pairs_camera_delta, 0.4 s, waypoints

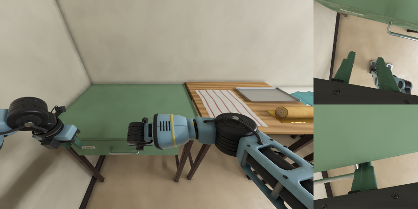R -75 213 571, 0 51 86, 100 0 1, 0. L -343 169 432, 0 69 72, 100 0 -1, 40. Base. Head 0 38. Camera 1322, 0 -79 -62

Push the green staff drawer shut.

R: position x=+0 y=-6 z=+7 | L: position x=+0 y=+0 z=+0
